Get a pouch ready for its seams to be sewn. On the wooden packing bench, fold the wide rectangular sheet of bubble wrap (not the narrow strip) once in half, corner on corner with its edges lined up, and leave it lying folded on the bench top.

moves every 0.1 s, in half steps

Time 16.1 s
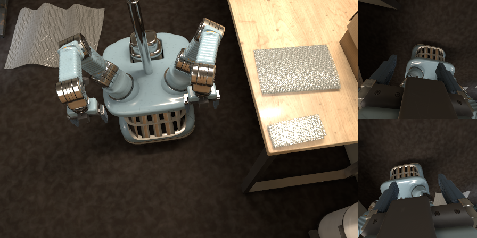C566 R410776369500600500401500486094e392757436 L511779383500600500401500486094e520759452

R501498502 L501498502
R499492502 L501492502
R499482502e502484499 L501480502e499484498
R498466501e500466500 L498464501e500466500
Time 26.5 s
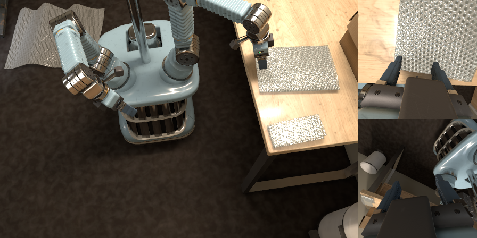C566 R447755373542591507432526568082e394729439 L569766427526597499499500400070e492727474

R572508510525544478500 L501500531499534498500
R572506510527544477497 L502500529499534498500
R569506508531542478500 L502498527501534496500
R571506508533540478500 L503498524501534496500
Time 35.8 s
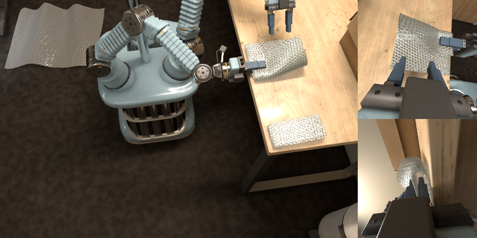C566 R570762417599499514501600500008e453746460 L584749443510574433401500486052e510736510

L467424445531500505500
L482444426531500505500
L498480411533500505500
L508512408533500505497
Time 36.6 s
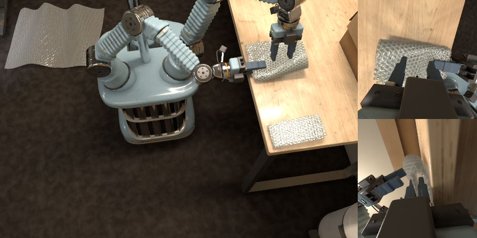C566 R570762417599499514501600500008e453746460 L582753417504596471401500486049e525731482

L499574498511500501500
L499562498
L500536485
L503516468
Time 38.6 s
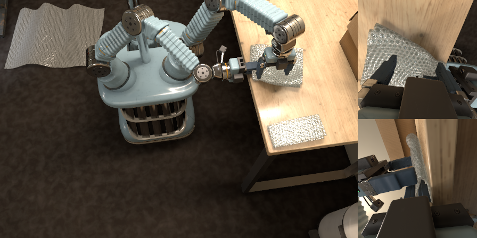C566 R570762416599500513500600501009e453746460 L576764408500600494401499486093e531732471

L499534498
hold
hold
hold
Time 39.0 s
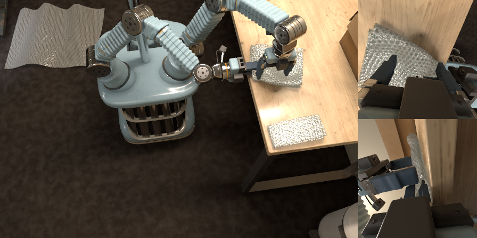C566 R570762416599500513500600501010e453746460 L576764408497600493401496486093e531733471

L506496500
L513466502497500490500
L528458510488500489500
L542458523478500490500
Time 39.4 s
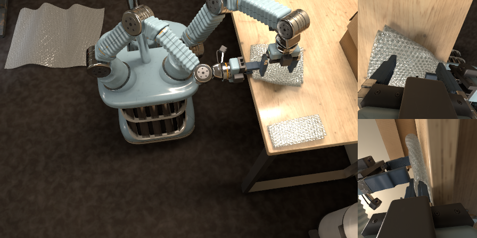C566 R570762417599500514500600500008e452746460 L579759409500599489401498486094e531733470

L556472533472502492500
L561486538471500492500
L550500533475500495500
L532512524482500497500
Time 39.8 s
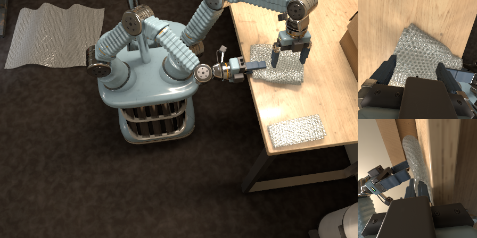C566 R570762417599499514501600499008e453746460 L590758415503596472401499487094e530732476

L514528511
L505540503
L500532487
L503518476
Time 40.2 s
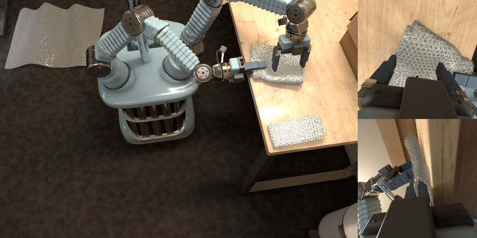C566 R570762417599500514501600499008e453746460 L592764415503595470401499487094e528732479

L502506466
L502506466
L501512477
L501518489
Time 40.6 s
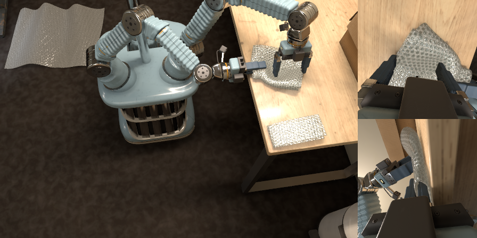C566 R570762416599500513500600499008e453746460 L592765410503595470401499487094e530733475

L501516496
hold
hold
L503510497501496496500
L504506501501492496500
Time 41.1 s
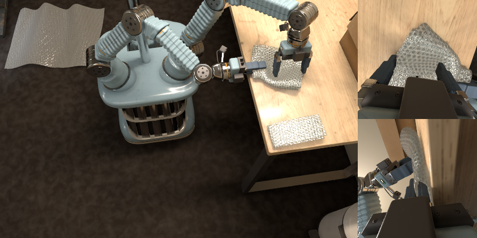C566 R570762416599500513501600499008e453746460 L592765410502595470401498487094e531733475

L507506508501484496500
L510508518501474496500
L511508528501466496500
L510508533501464496500
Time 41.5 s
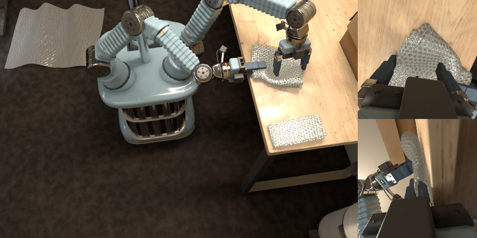C566 R570762416599500513501600499008e453746460 L593765413507595470404498473094e529732478

L508508535501464498500
L508508533501466498500
L507508529503472495500
L504506522503478495500
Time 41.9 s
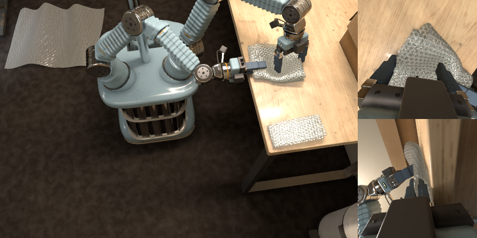C566 R570762417599499514501600499008e453746459 L593765418513595472411498454094e525731482

L504508513
hold
hold
hold
L503492503503498497500
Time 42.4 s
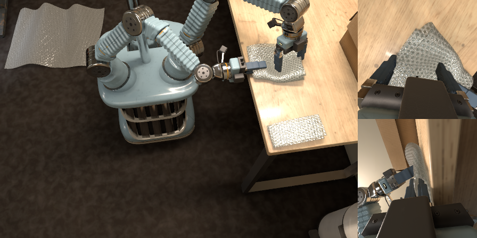C566 R570762417599499514501600499008e453746459 L593765420514595472414498450094e524731483

L504474501
L504450499501504498500
L500426494501512498500
L497410489502520499500
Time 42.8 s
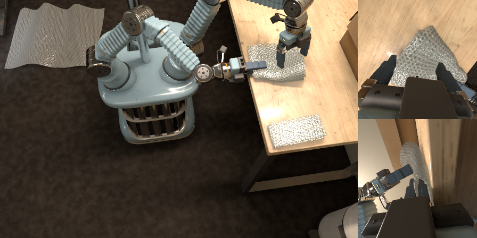C566 R570762417599499514501600499008e453746460 L594757419514595473412499452094e527732480

L492406481504526501490
L479414479504532501490
L468432478504536501460
L454464480504536501462
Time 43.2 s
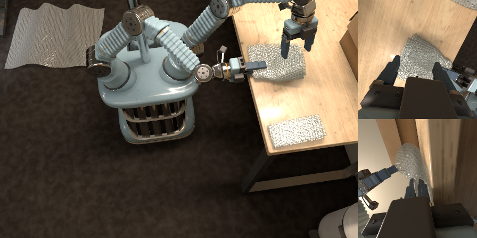C566 R570762417599499514501600499008e453746460 L592742416509596473405500467077e535735466

L451490483504534501500
L464500492504522501500
hold
L496498499500502500500
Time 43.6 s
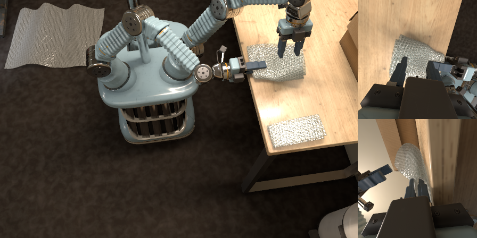C566 R570762417599499514501600499008e453746460 L585740413504597475401500486046e535735465

hold
hold
hold
L503506474498500501500
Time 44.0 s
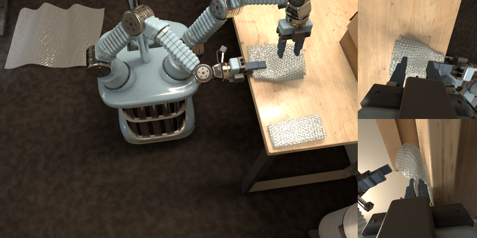C566 R570762417599499514501600499008e453746460 L585740413504597474401500486046e534735466

L507516446496500499504
L511538432496500499500
L510552443496500499511
L510560470
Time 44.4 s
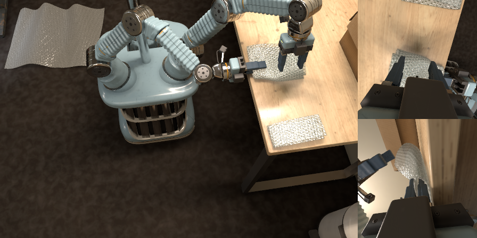C566 R570762417599499514501600500008e453746460 L587747402504596472401500486061e536736462

L509558495498500499514
L508548527
L507538546498500501512
L505530557
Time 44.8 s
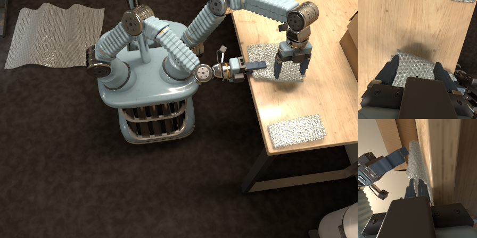C566 R570762417599499514501600499008e453746460 L589757403504596471401500486082e532733471

L504526555500500500507
L501524544502500499500
L502522529504500499500
L500514515
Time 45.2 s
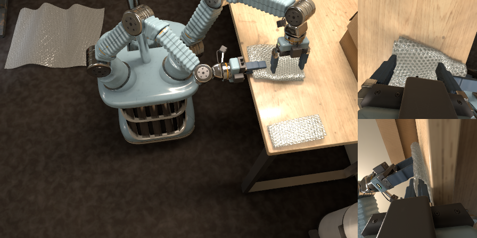C566 R570762417599499514501600499008e453746460 L590763412504596471401500486094e529732477

hold
hold
hold
L500504500511500501500
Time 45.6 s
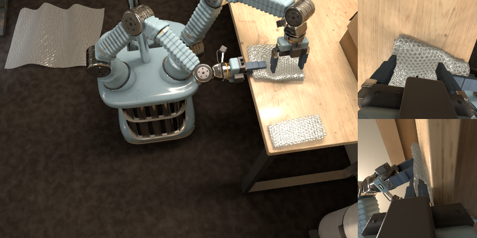C566 R570762417599500514501600499008e453746460 L590764414504596472401500486094e528732478

L500508500520500503500
L499512498528500504500
L500510500530500503500
L500512500530500503500
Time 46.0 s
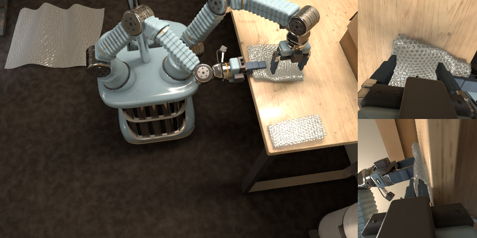C566 R570762417599500514500600500008e453746460 L590765414500599490401499486094e533733471

L500514500528500502500
L500512500521500500500
L500512500512500498500
hold
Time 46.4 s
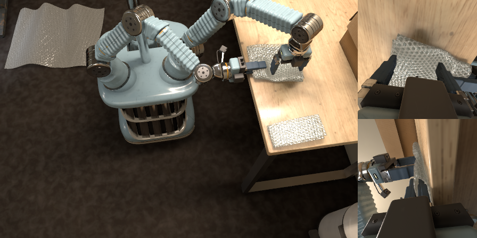C566 R570762417599500514500600500008e453746460 L590765414499600500401499486094e536735464

hold
L502498499495500497500
L501484498488500495495
L498462492479500494500
L494442487473500493490
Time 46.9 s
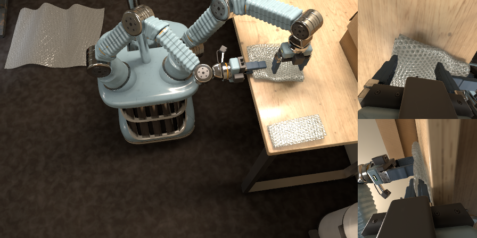C566 R570762417599499514501600500008e453746460 L590763413500600493401499486089e535735466

L495420483469500493500
L496410480469500495493
L500398492469500495495
L504400507470500497500
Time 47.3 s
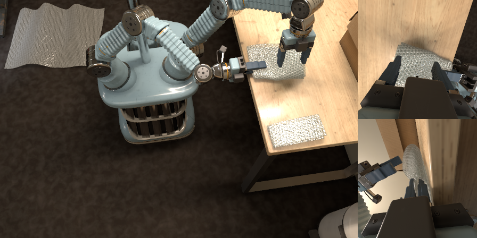C566 R570762417599499514501600500008e453746460 L590746410504596473401500487075e535735466

L508418535469500495500
L509442552470500497500
L505466544480500497500
L501486518491500498500
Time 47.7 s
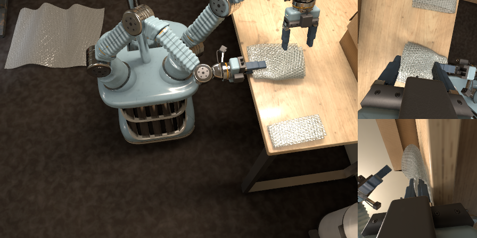C566 R570762417599499514501600499008e453746460 L591734417506589455401500487075e534734470

hold
hold
hold
L499502538487506500495
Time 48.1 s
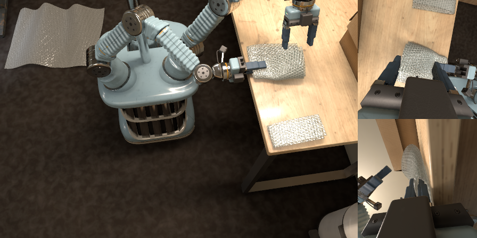C566 R570762417599499514501600500008e453746460 L591734417506589455401500487075e534734471

L500508575474510497500
L496524597463512496500e418476596
L494544583463510496500
L494570562468508497500
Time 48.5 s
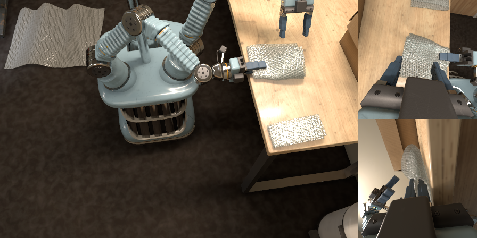C566 R570762417599499514501600499008e453746460 L591739432504578437400500494070e520730487

L494584542472506498500
L495588518481504499500
L496576507487502500500
L498546501
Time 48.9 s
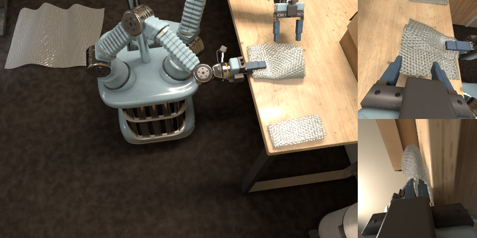C566 R570762417599499514501600499008e453746460 L591755437502567426400500497070e512731496

hold
hold
hold
hold
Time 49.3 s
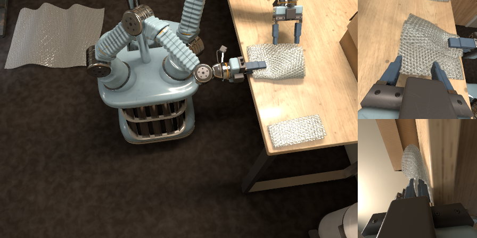C566 R570762417599499514501600499008e453746460 L591758437502567426400500497070e512731497

hold
L498498499
hold
hold
L498496501
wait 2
L498514501
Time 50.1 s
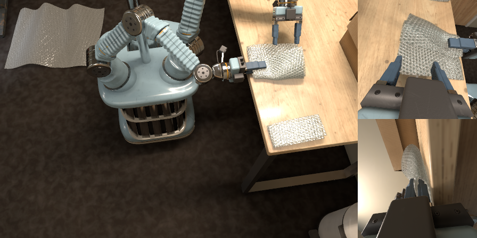C566 R570762417599499514501600499008e453746460 L591758437502567426400500497070e512731497

L498530501
L498534501
L498526501
L498512501500498500500
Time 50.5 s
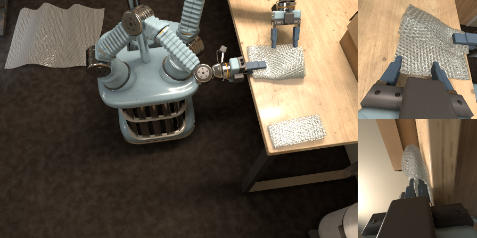C566 R570762417599499514501600499008e453746460 L591764437502567426400500497070e511731498

L499502502
L498500509500494500500
R498502501 L498500515500488500500
R499494502507500504500 L499500519502486499500
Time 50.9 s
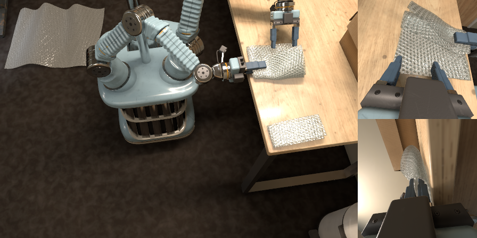C566 R570762417599499514501600499008e453746460 L591764438506566425400500493070e509731499

R497484505516500504500 L499500519502486501500
R497470511528500504500
R494462516535500504500
R494460523540500507500
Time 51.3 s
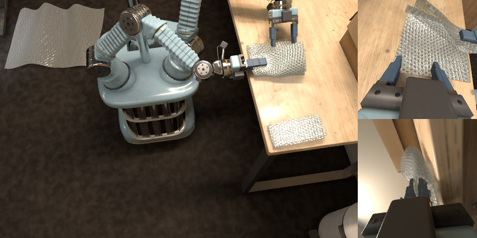C566 R570757418599500514498599515008e450744459 L591764440510567426401500487070e507731499

R493466525540500507500e479484508
R495468531541500504500
R494472535539500505500
R493476540539500505500
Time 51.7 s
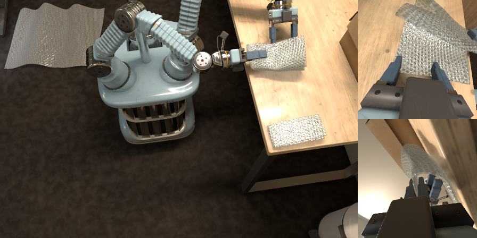C566 R569752423599500514495592538008e446741460 L591764440510567426401500487070e507731499

R490482545540500507500
R491494555539500505500
R491508559533500505500 L499500502
R491534555
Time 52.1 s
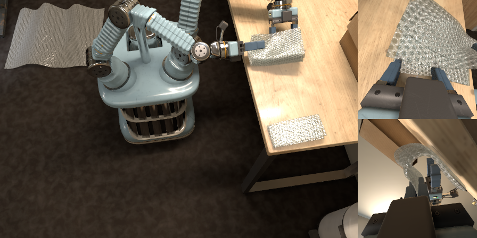C566 R568751434599500514491578563008e440738463 L591764440510567426401500487070e507731499

R492554542502500501500e495498518
R495554525e503504510
R497538511e507504502
R497518503
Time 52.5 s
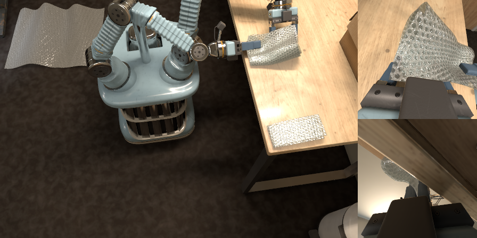C566 R567760439599500514491577563008e440738466 L591764441510567426401500487070e507731500

R498508501
R498504501
hold
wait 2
L499492502
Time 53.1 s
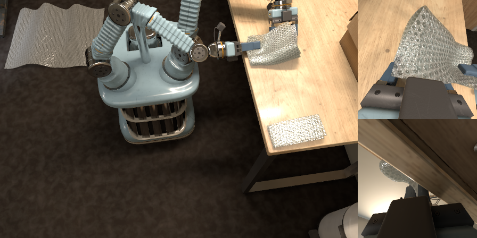C566 R567760439599500514492577563008e440738466 L591764441510567426401500487070e507731500

L497486509
L495482531e491500498
L489482553500498500497
L486484577
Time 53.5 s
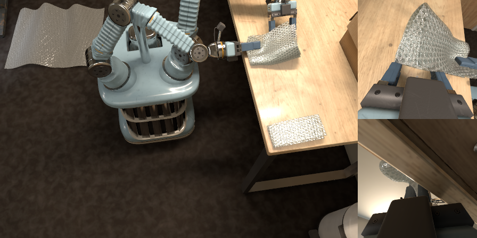C566 R567760439599500514491577563008e440738466 L590762448510567426401500486067e505731500

R498504501498500501500 L481484591
R499504504489500499500 L475478599502500499500
R498504507479500498500e501500502 L470464597504502501493
R498504507472500498500e496498495 L470442580506502500500
